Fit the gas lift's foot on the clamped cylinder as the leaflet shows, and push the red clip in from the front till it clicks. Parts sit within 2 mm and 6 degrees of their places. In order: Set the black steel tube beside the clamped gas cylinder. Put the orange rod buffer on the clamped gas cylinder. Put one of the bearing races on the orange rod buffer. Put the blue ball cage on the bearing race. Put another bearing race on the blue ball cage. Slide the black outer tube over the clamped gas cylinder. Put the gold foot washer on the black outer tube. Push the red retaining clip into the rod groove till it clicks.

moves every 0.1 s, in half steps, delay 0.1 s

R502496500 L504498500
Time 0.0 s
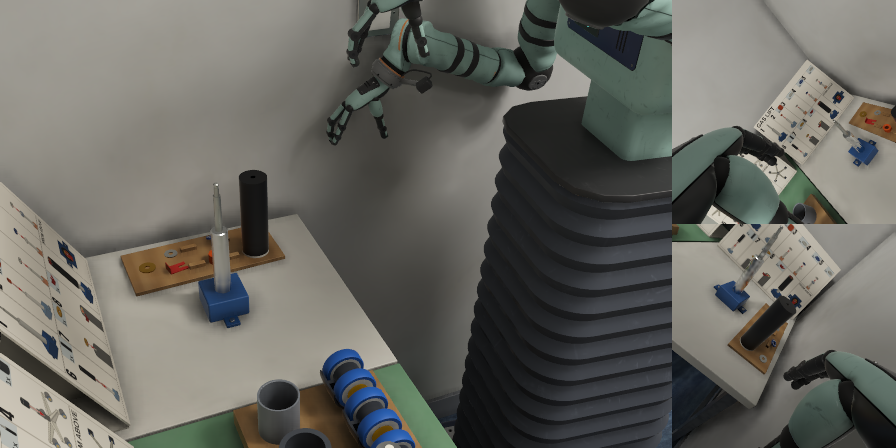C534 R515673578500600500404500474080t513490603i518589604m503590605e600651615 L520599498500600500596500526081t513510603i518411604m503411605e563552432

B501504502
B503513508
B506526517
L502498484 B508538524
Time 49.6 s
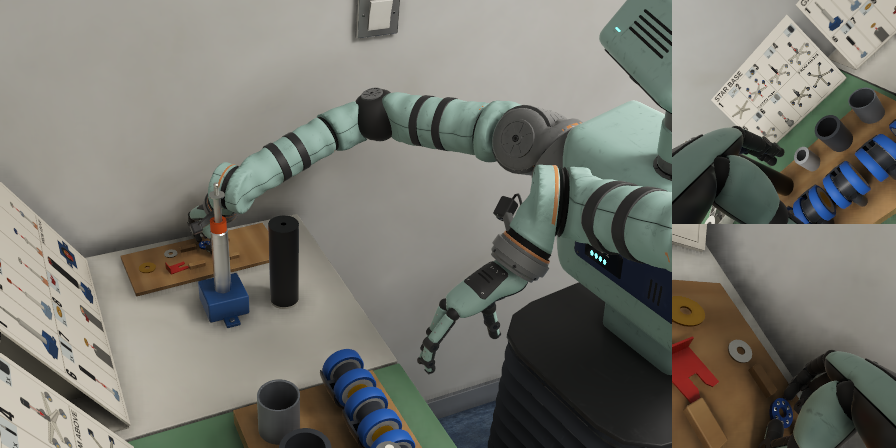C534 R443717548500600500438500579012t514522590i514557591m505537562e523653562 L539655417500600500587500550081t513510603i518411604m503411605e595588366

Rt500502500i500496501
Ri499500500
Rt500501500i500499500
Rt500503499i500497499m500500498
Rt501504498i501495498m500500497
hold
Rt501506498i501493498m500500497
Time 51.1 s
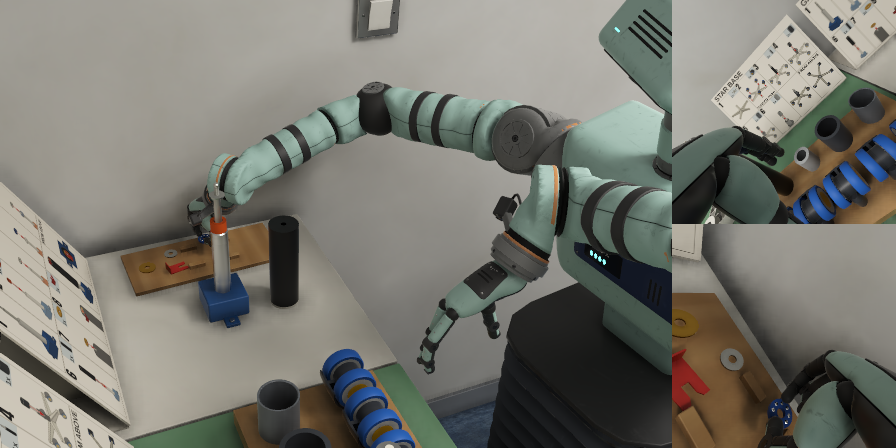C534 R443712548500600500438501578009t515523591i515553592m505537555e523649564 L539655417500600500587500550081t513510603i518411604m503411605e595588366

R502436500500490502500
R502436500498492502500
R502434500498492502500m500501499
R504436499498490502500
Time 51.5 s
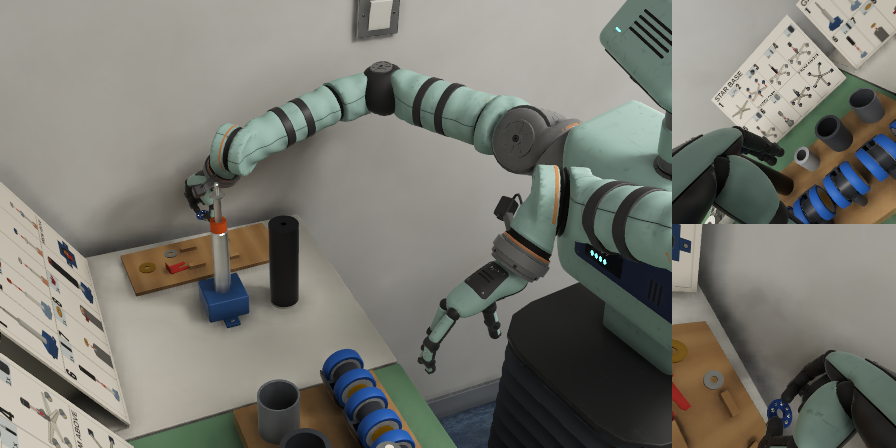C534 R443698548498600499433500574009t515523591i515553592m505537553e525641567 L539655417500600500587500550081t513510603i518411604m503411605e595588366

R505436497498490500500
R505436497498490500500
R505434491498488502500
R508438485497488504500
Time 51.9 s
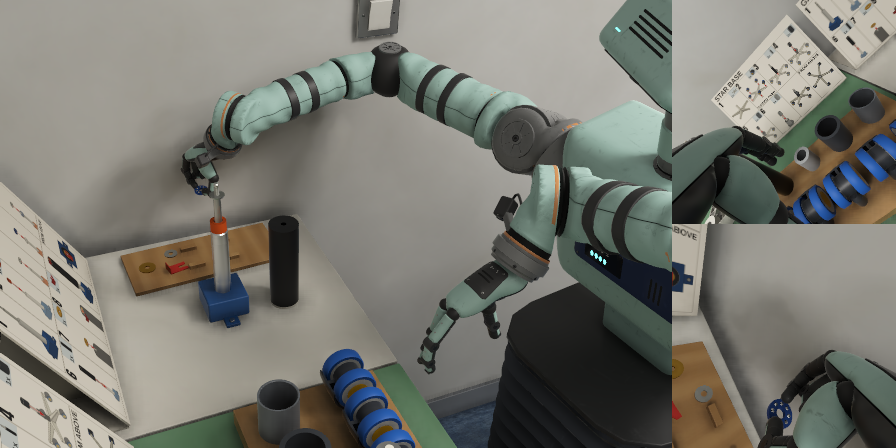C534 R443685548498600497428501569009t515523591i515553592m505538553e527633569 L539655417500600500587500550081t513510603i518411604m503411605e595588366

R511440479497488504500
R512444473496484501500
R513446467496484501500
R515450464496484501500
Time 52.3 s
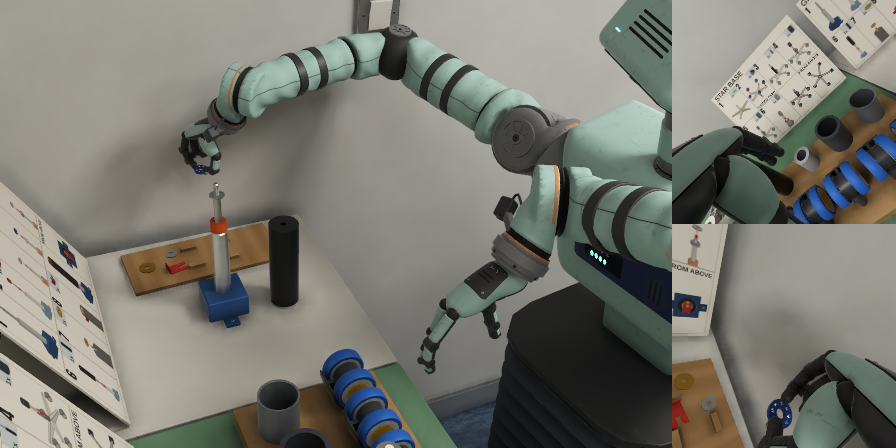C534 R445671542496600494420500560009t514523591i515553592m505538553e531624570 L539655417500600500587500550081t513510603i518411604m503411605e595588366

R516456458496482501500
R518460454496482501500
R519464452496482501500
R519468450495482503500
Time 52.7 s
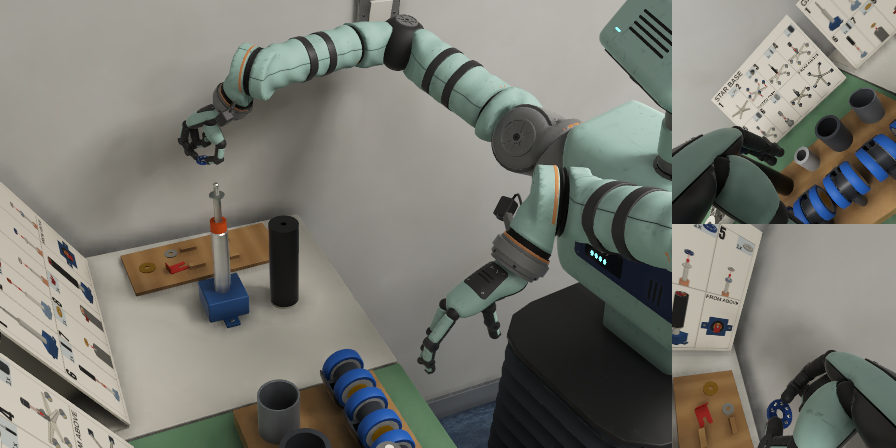C534 R448663534496600491413501550009t514523591i515553592m505538553e531622570 L539655417500600500587500550081t513510603i518411604m503411605e595588366

R519470448495482503500
R519472448496484501500
R520472446496484501500
R520472446496482501500
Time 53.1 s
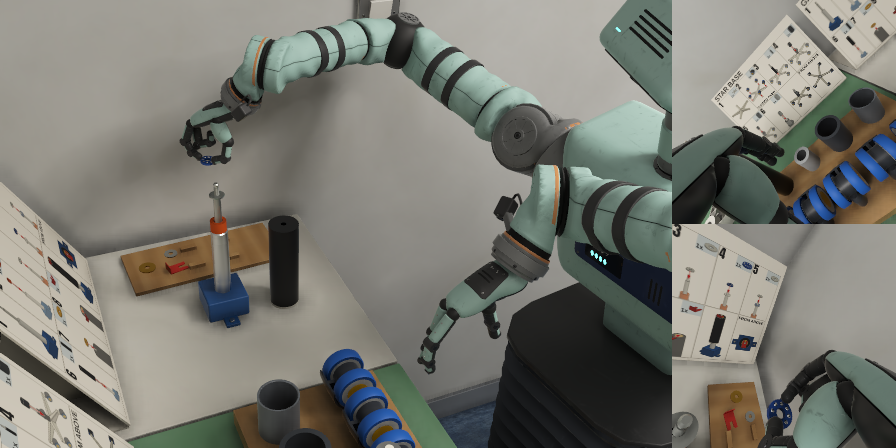C534 R452657523495599488407500538009t514523591i515553592m505538553e531621570 L539655417500600500587500550081t513510603i518411604m503411605e595588366

R521472448496482501500
R519478452496484501500
R516486458496486501500
R512494469496490501500
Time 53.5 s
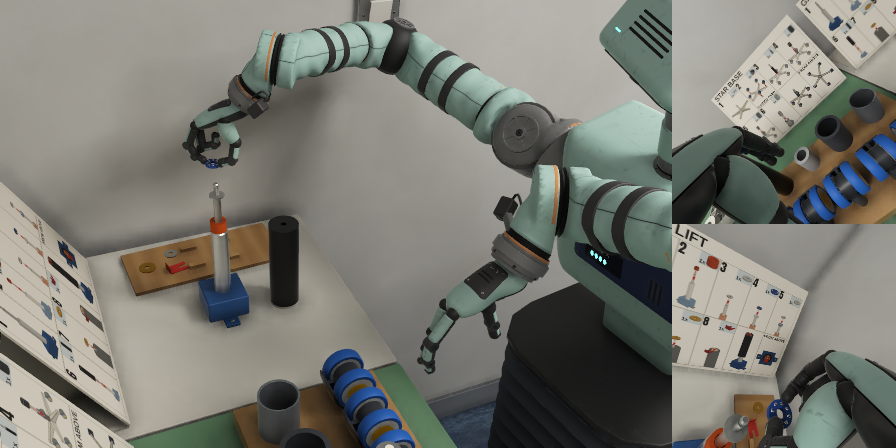C534 R455652511496599485403500526009t514523591i515553592m505538553e528623568 L539655417500600500587500550081t513510603i518411604m503411605e595588366

R508496487
hold
hold
hold
R502496500500498500500
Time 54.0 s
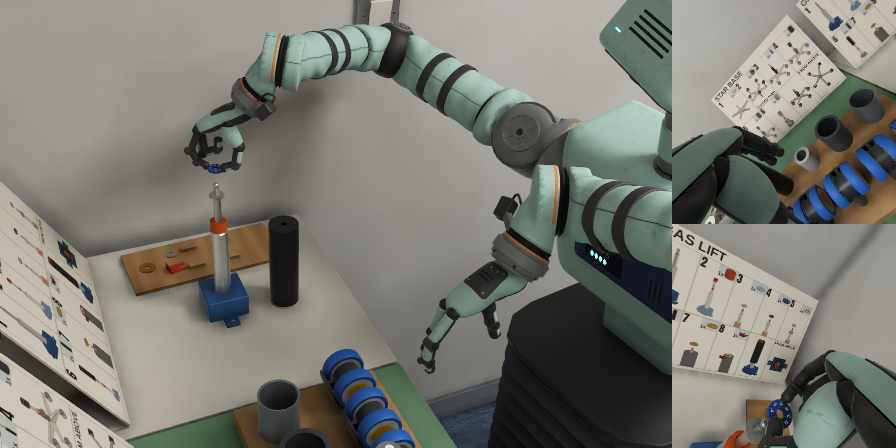C534 R457651507496598483402500521009t514523591i515553592m505538553e527624567 L539655417500600500587500550081t513510603i518411604m503411605e595588366

R502500500500498498500
R502508498501500494500
R502512498501500492500
R502516498501500492500
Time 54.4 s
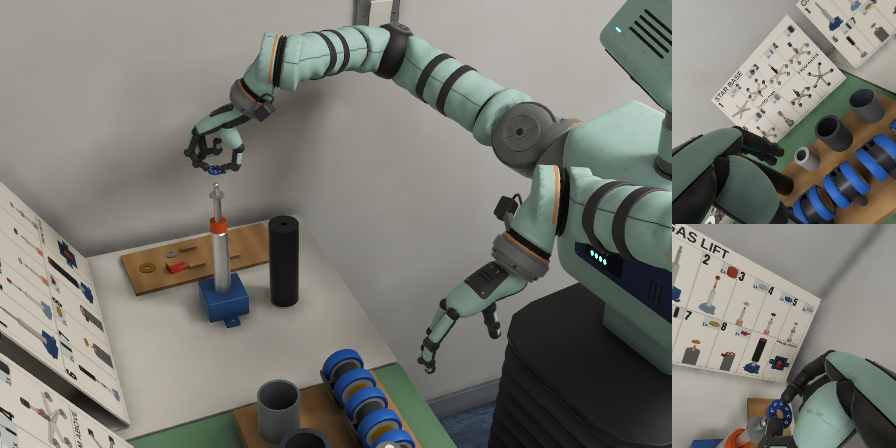C534 R457653507499599483402502521009t514523591i515553592m505538553e527625567 L540655417500600500587500550081t513510603i518411604m503411605e595588366

R502520498
R502524498
R504524499
R504522501
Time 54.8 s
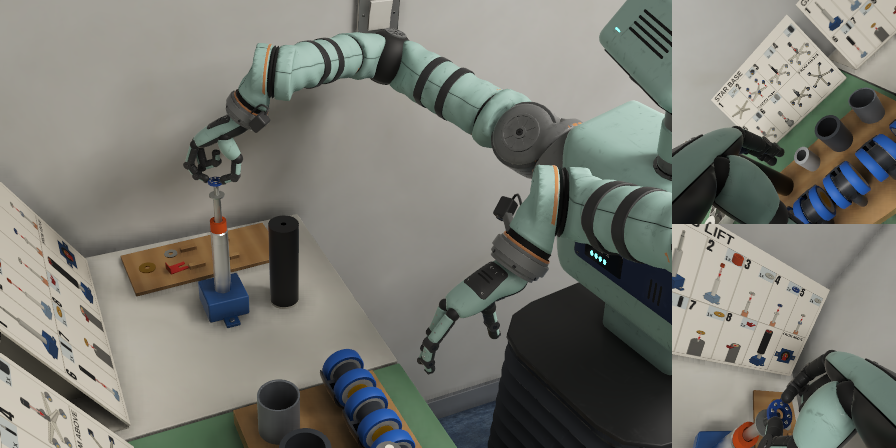C534 R456658507502599484402506521009t514523591i515553592m505538553e526627566 L539655417500600500587500550081t513510603i518411604m503411605e595588366

R504516501
R502506498
hold
hold
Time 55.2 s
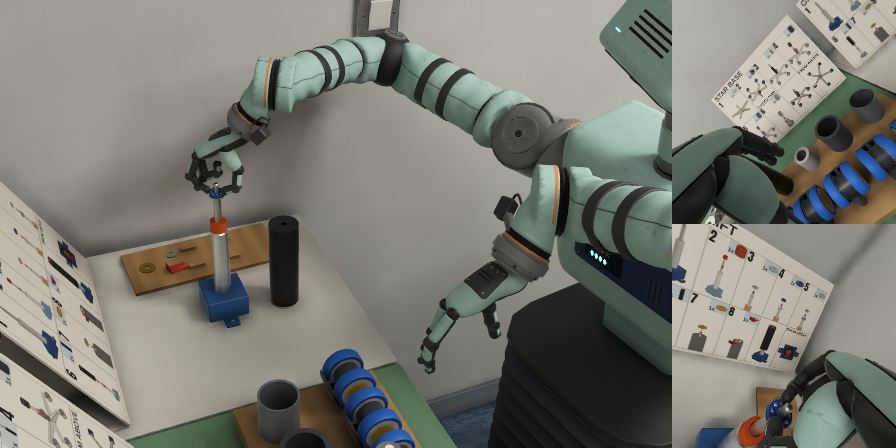C534 R457662507502599484402506521009t514523591i515553592m505538553e526628567 L539655417500600500587500550081t513510603i518411604m503411605e595588366

R504496501
Rt500503499i501497499
Rt500499500i500499500
Ri500501500
Rt500498500i500502500
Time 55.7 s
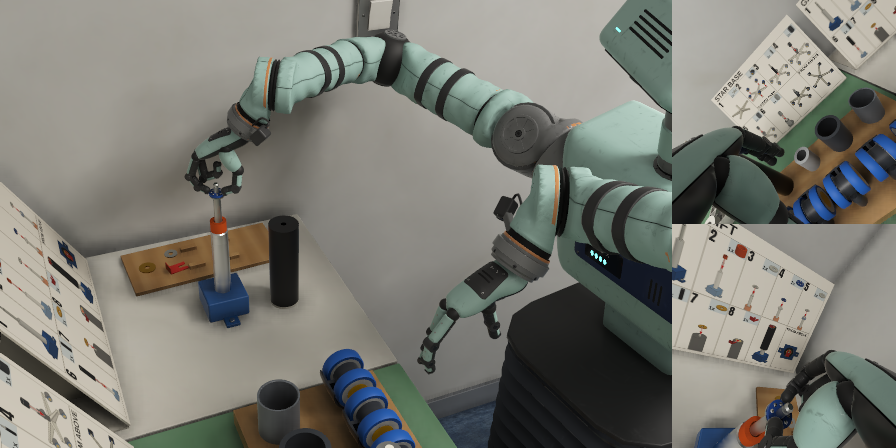C534 R457662507502599484402506521010t514523591i515553592m505538553e526628567 L539655417500600500587500550081t513510603i518411604m503411605e595588366

Rt500497500i500503500
Rt499496500i499505500m500500501
Rt499495500i499507500m500499505
Rt499497500m500498506
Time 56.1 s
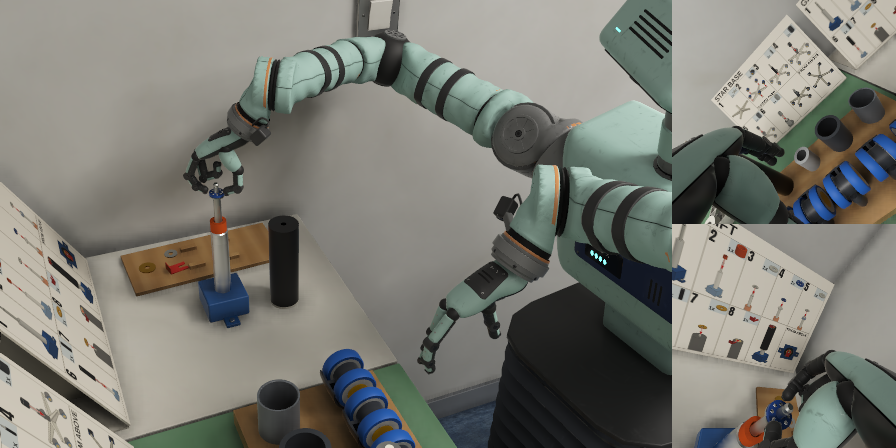C534 R457662507502599484402506521016t514519591i514557592m505538553e526628567 L539655417500600500587500550081t513510603i518411604m503411605e595588366

Rm500499506
Rm500500505
hold
hold
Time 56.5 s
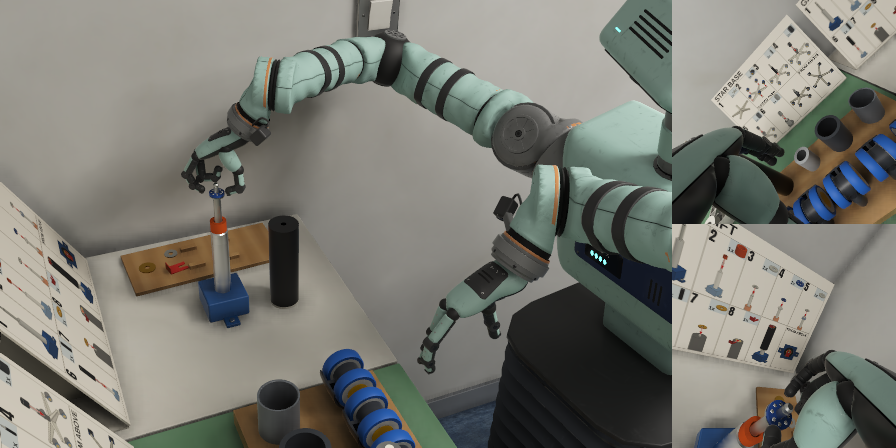C534 R457662507502599484402506521019t513517591i514562592m505536561e526628567 L539655417500600500587500550081t513510603i518411604m503411605e595588366

R502482500m500500501
R502460500
R499442506500502498500
R490430517502502498500
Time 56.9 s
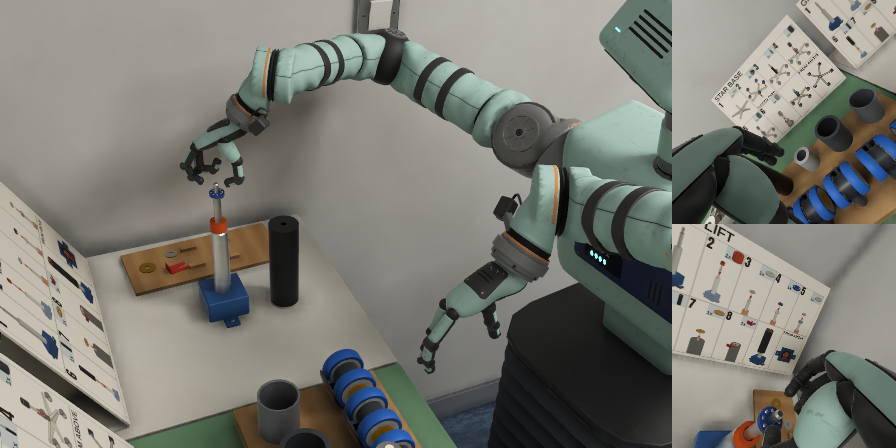C534 R456657507502599484402506521020t513517591i514562592m505536562e526627567 L539655417500600500587500550081t513510603i518411604m503411605e595588366

R471440536504502501500
R454464558506502503500
R444484571506502503500
R441494577506504501500
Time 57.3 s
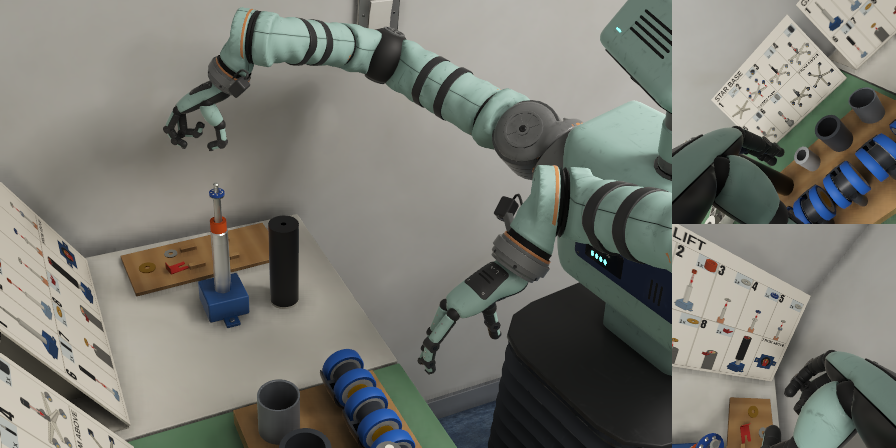C534 R448647517502599486403505522020t513517591i514562592m505536562e524626564 L539655417500600500587500550081t513510603i518411604m503411605e595588366

R441506575508504501500
R444520571508504503500
R451542562508504503500
R461562551508504503500
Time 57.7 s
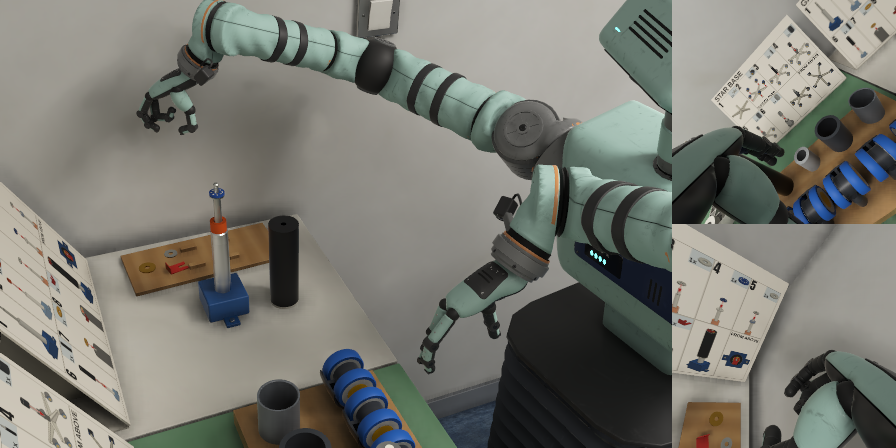C534 R434650533502599490403505525020t513517591i514562592m505536562e521629561 L539655417500600500587500550081t513510603i518411604m503411605e595588366

R470578538508502503500
R483590524508502503500
R492594513506502503500
R499594504504502503500
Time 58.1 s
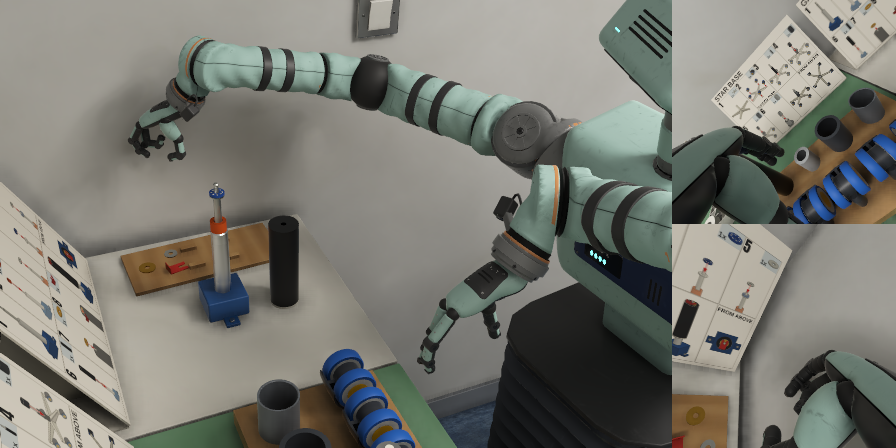C534 R428669540501600495404503527020t513517591i514562592m505536562e520637561 L539655417500600500587500550081t513510603i518411604m503411605e595588366

R504594499504502501500
R504596499504502501500
R504592499504502503500
R504588499504502501500
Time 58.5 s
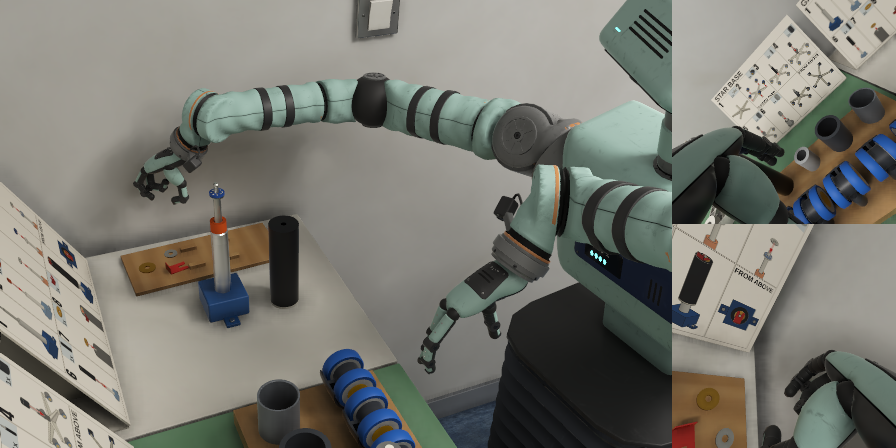C534 R428691541501600497404502528020t513517591i514562592m505536562e520645561 L539655417500600500587500550081t513510603i518411604m503411605e595588366

R504576499504502501500
R502554498
R504530499
hold
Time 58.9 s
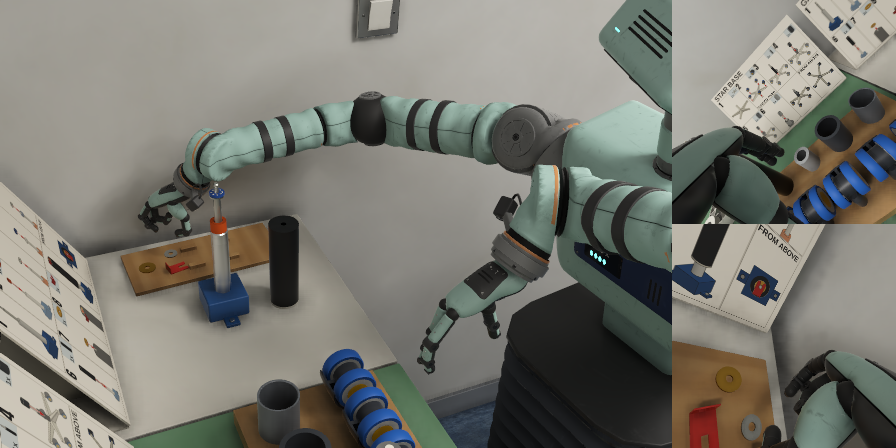C534 R428706541501600499404501529020t513517591i514562592m505536562e520653559 L539655417500600500587500550081t513510603i518411604m503411605e595588366

R504498499
hold
hold
R502512500
R502530500502500500500
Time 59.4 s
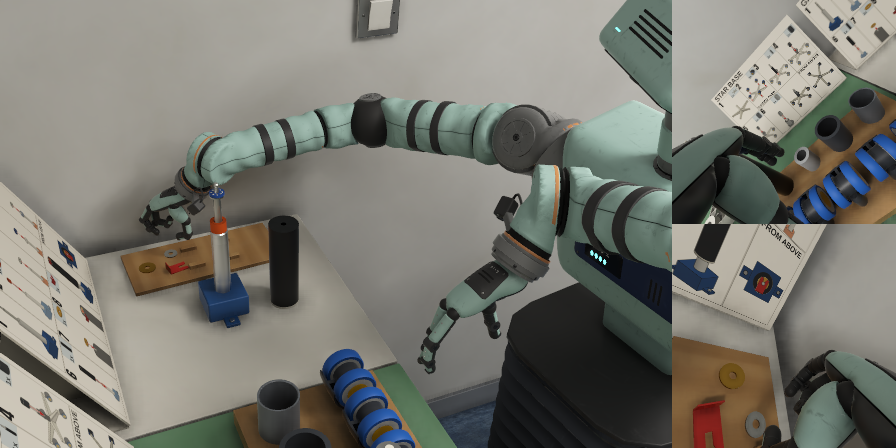C534 R428707541500600499404501529020t513517591i514562592m505536562e521654559 L539655417500600500587500550081t513510603i518411604m503411605e595588366

R502536500
R502532498
R504524499
R504514501
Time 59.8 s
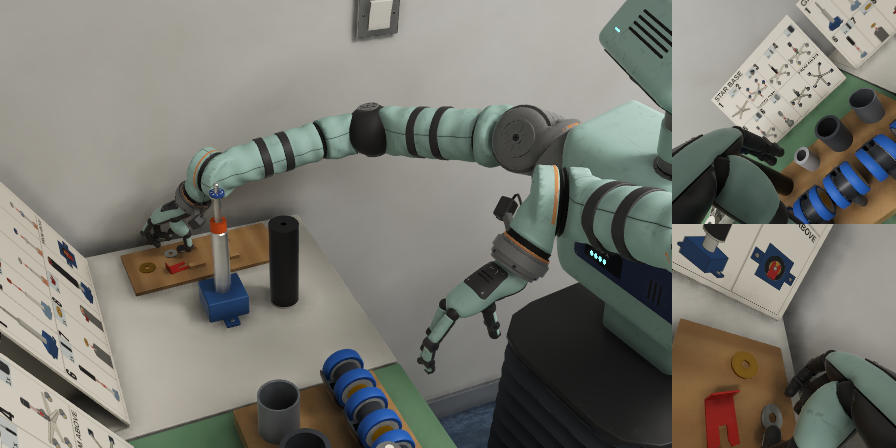C534 R428715541501600500404501529020t513517591i514562592m505536562e520658557 L539655417500600500587500550081t513510603i518411604m503411605e595588366

R504504501
hold
R502498498
hold
Rt501503499i500497500
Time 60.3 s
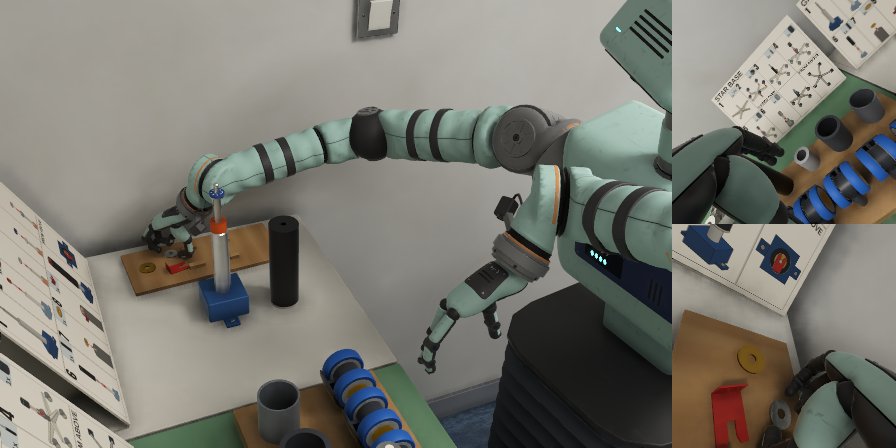C534 R428717541500600500404500529019t513517591i514562591m505536562e520659557 L540655417500600500587500550081t513510603i518411604m503411605e595588366

Rt501505499i500495500
hold
Ri501495500
R504494501t500502500i500495500
hold
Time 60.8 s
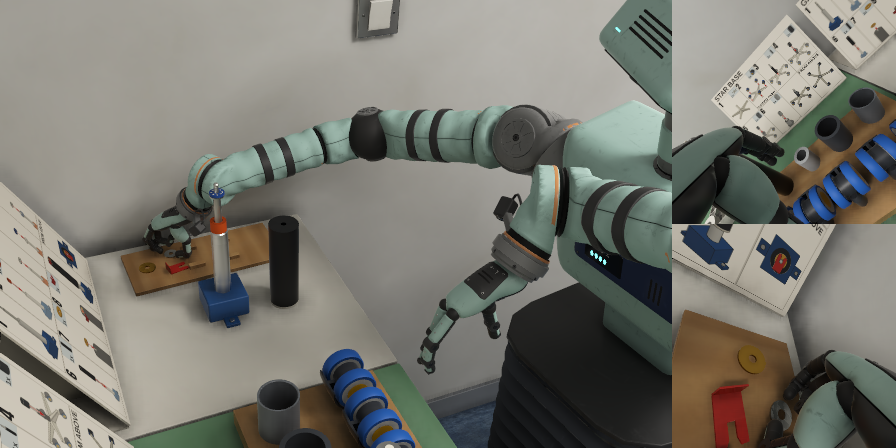C534 R428717541500600500404500529013t514521590i514557591m505536562e520659557 L539655417500600500587500550081t513510603i518411604m503411605e595588366

Rt500502500i500496500
R502496498t501503500i501495500
Rt501500500i500499500
Rt501503498i501496498m500500499
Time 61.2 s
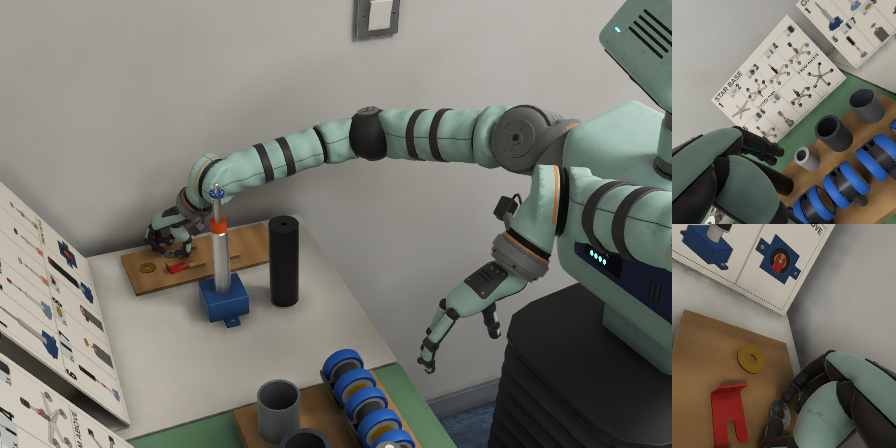C534 R428717541500600500404500529009t514523591i515553592m505536562e520659557 L539655417500600500587500550081t513510603i518411604m503411605e595588366

Rt500507497i501493496m500500497
Rt500510496i502490495
Rm500500497
Rt500511495i502488494m500500497
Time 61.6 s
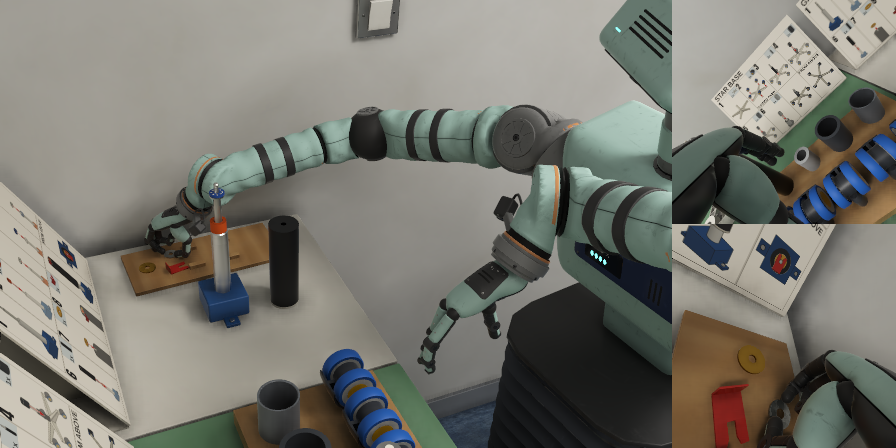C534 R428717541500600500404500529009t515523591i515553592m505536560e520659557 L539655417500600500587500550081t513510603i518411604m503411605e595588366

hold
Rm500500497
hold
hold
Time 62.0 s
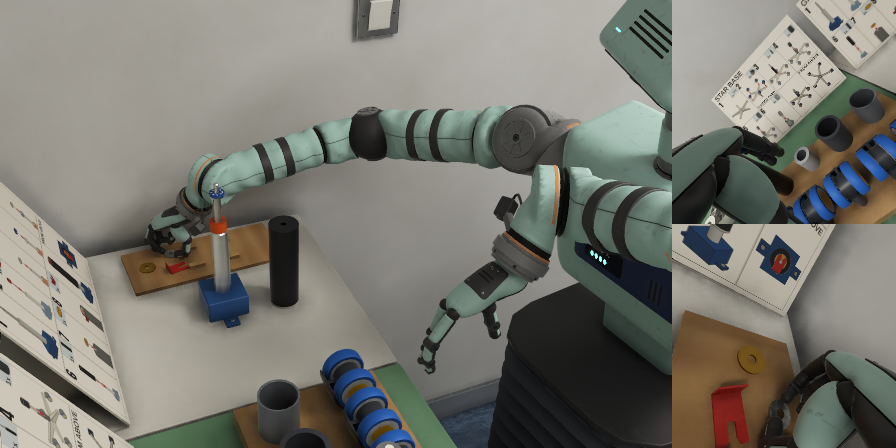C534 R428717541501600500404500529009t515523591i515553592m505536556e520659557 L539655417500600500587500550081t513510603i518411604m503411605e595588366

R504478501i502489495m500500498
R504454501t500510496
R504434499500498502500i502490495m500501498
R504420499t500509496
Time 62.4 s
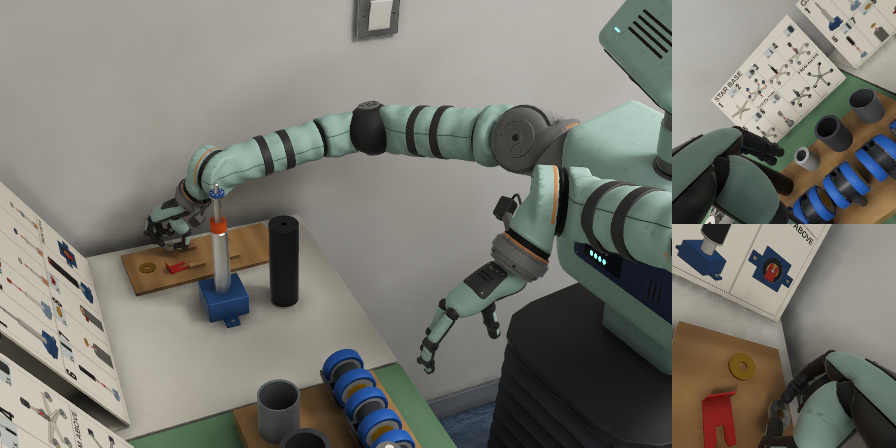C534 R428711541500600500404500529009t514523591i515553592m505536554e521657558 L539655417500600500587500550081t513510603i518411604m503411605e595588366

R504414501498500500500m500501499
R502412500496498499500
R504414499
R506414497498498502500
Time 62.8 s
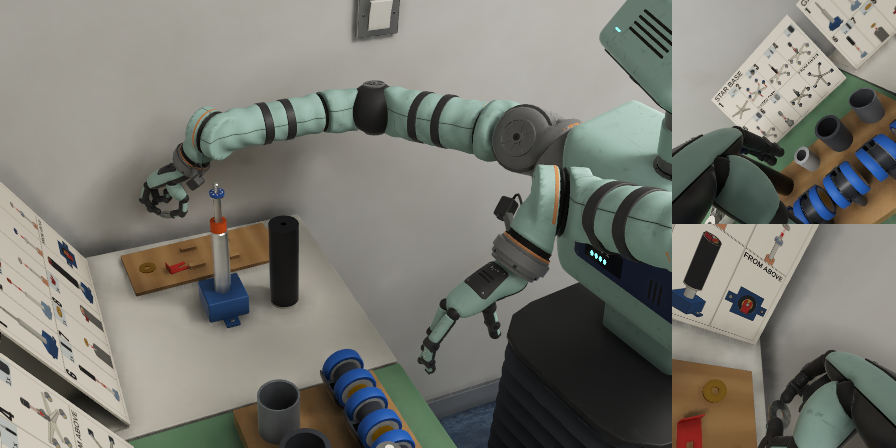C534 R428693541500600499404500528009t514523591i515553592m505538553e521649561 L539655417500600500587500550081t513510603i518411604m503411605e595588366

R510414489
R516418484498498500500
R526422475496498499500
R531428466496498501500
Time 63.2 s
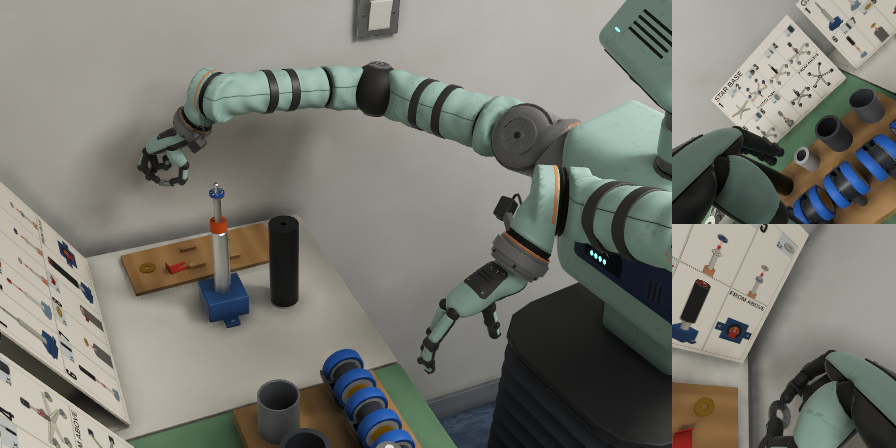C534 R430675538499600497404500527009t514523591i515553592m505538553e522641563 L539655417500600500587500550081t513510603i518411604m503411605e595588366

R538436459496496501500
R543442453496496499500
R546450448496498499500
R548458444496498501500
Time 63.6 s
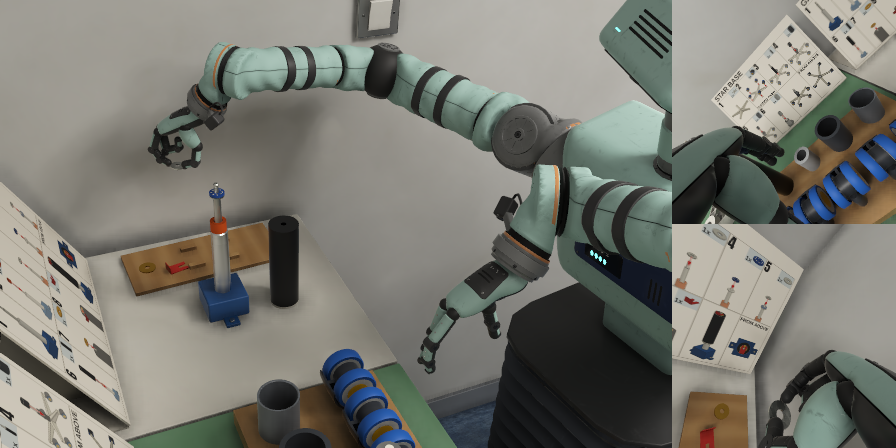C534 R439662529498600494403499524009t514523591i515553592m505538553e524633566 L539655417500600500587500550081t513510603i518411604m503411605e595588366

R550464442494496499500
R552464443494496499500
R552466443
R548468444496498499500
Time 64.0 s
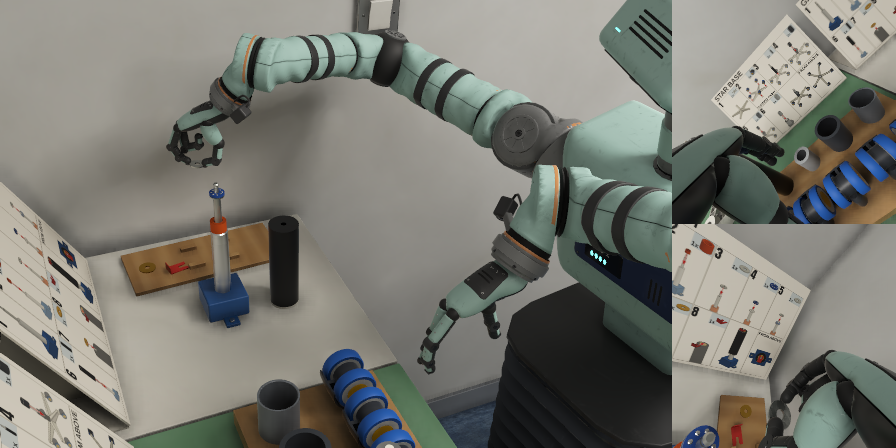C534 R449655516497600491403499522009t514523591i515553592m505538553e526628567 L539655417500600500587500550081t513510603i518411604m503411605e595588366

R541478451494496499500
R531490464
R517496482
R507498495
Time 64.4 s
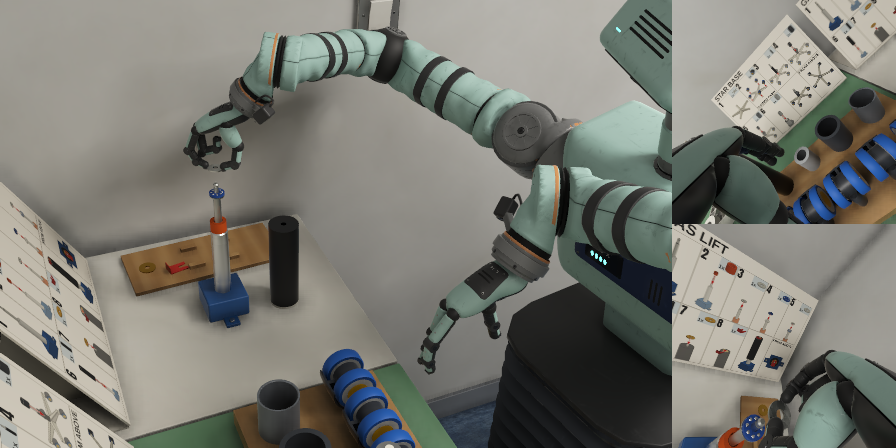C534 R457651507497599489402500521009t514523591i515553592m505538553e525626566 L539655417500600500587500550081t513510603i518411604m503411605e595588366

hold
hold
R502506498502500498500
R501516496506500497500
R499522496509500495500
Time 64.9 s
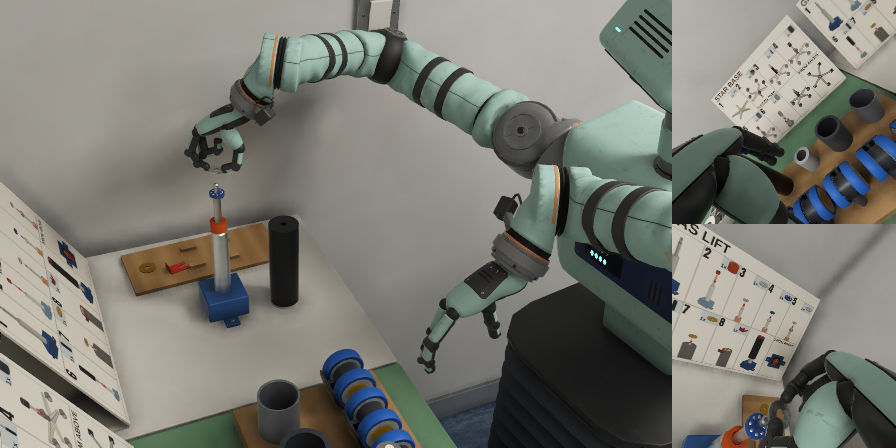C534 R457652507499599489402501521009t514523591i515553592m505538553e525627565 L540655417500600500587500550081t513510603i518411604m503411605e595588366

R501524496508500497500
R502528498504500499500
R504528501
R504516501
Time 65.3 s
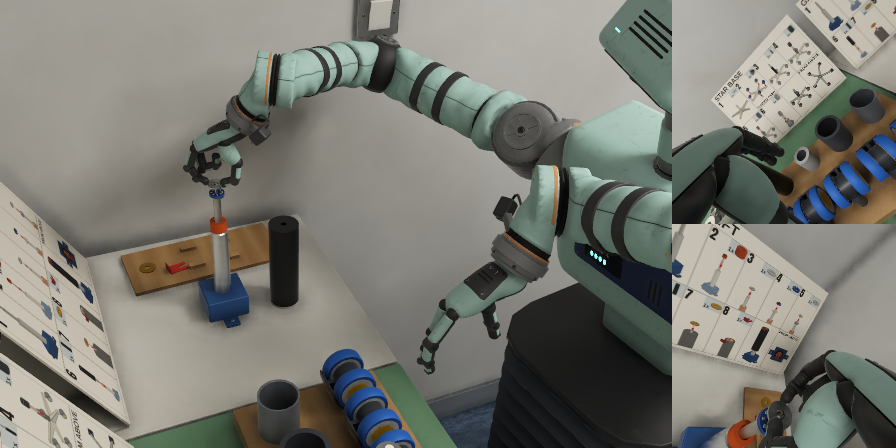C534 R456659507501600494402502521009t514523591i515553592m505538553e523630564 L539655417500600500587500550081t513510603i518411604m503411605e595588366

R502510498i501491496
Rt501506498i501493498
Rt501503499i501495500m500500502
hold
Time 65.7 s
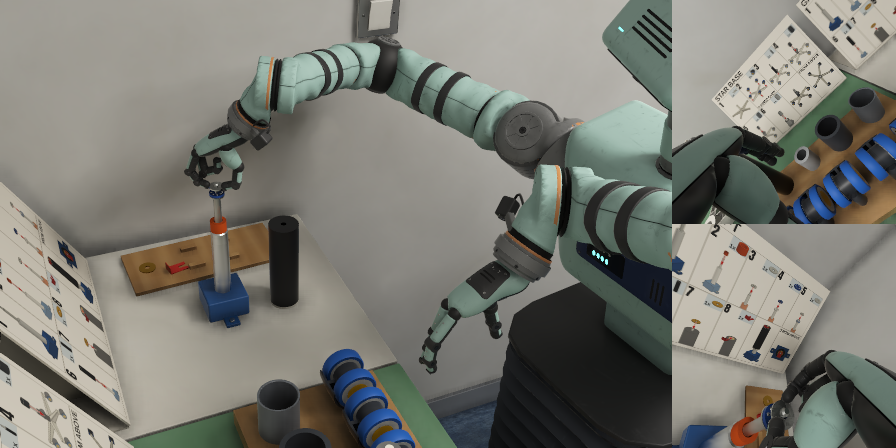C534 R457660507501600494402502521009t514523590i515553591m505538553e523630564 L540655417500600500587500550081t513510603i518411604m503411605e595588366

R500506500m500499503
R500502498
hold
hold
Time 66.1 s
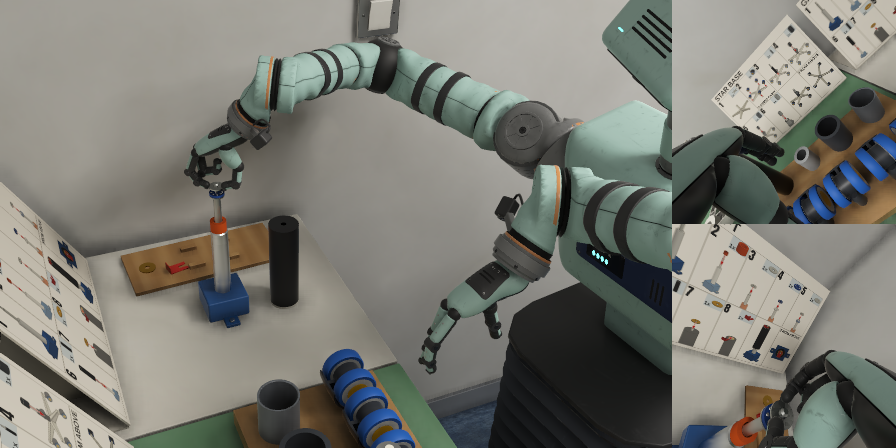C534 R457659507501600494402502521009t514523591i515553592m505537556e523630564 L540655417500600500587500550081t513510603i518411604m503411605e595588366

Rt501504498i500495498m500500501
R504494499t501505497
hold
R502496498i501495497
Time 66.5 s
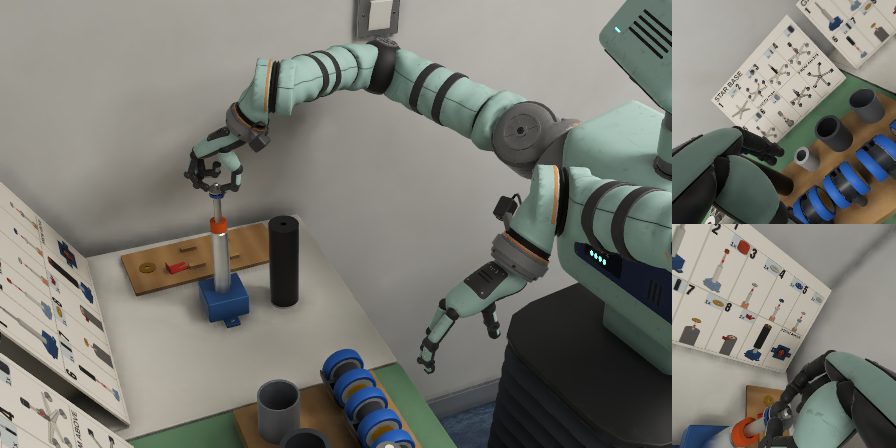C534 R456660506501600494402502521009t514523591i515553592m505537556e523630564 L539655417500600500587500550081t513510603i518411604m503411605e595588366

hold
R502498498
Rt501506497i501494497m500500499
R502500498
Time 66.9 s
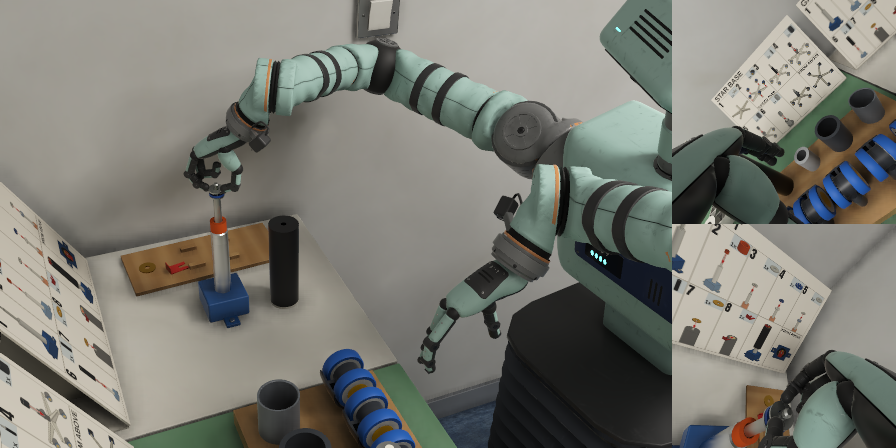C534 R456660506501600494402502521009t514523591i515553592m505537557e523630564 L540655417500600500587500550081t513510603i518411604m503411605e595588366

Rt501507497i501492497m500501498
R502500498
Rt501508496i502491496m500501498
hold
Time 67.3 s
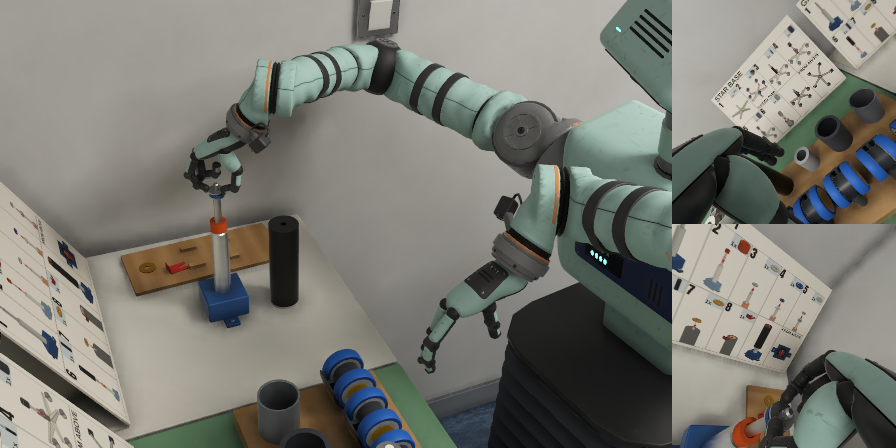C534 R456661506501600494402502521009t514523591i515553592m505537555e523631564 L540655417500600500587500550081t513510603i518411604m503411605e595588366

hold
hold
Rt501504498i500495498
Rt501500500i499500500
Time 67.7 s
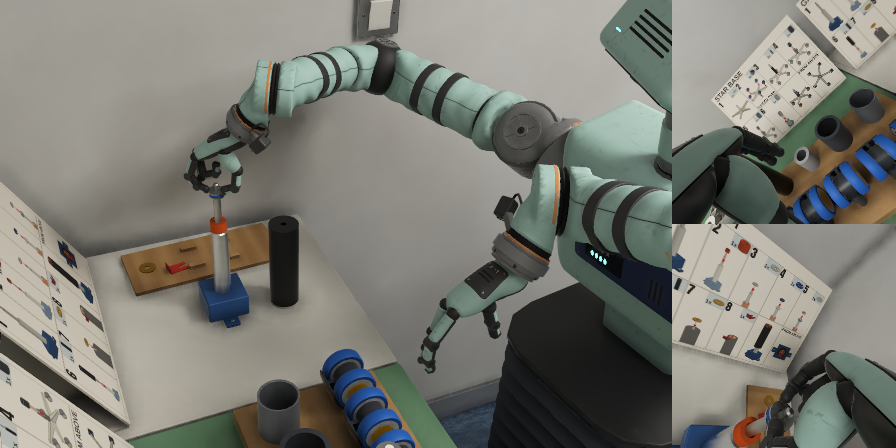C534 R456661506501600494402502521009t514523591i515553592m505538554e523631564 L540655417500600500587500550081t513510603i518411604m503411605e595588366

Rt500499500i500501500
Rt500498500i500502500
Rt499497500i500503500
R504496501t499493501i499508500m500499503
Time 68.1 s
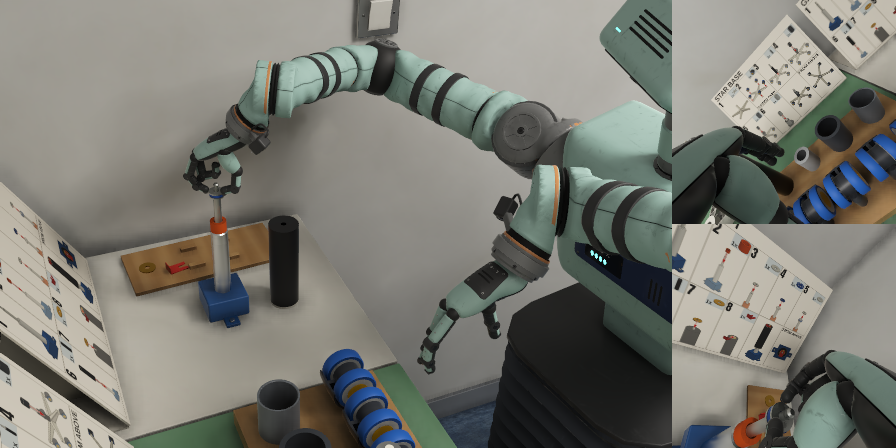C534 R456661506501600494402502521011t514522591i515554592m505538554e522631564 L539655417500600500587500550081t513510603i518411604m503411605e595588366

Rt500495500i499508500m500500505
Rt500497499m500500505
Rm500500505
Ri500500499m500499504
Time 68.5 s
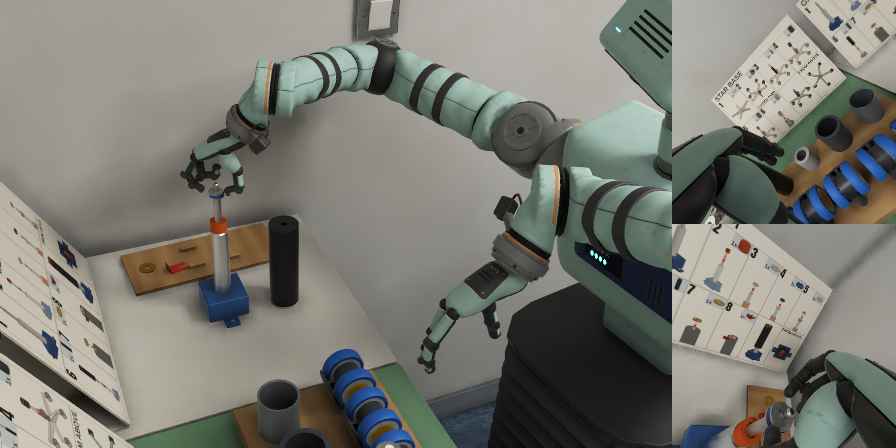C534 R456661506501600494402502521020t513517591i514562592m505537558e523631564 L539655417500600500587500550081t513510603i518411604m503411605e595588366

hold
hold
R504488501m500500501
R504476501
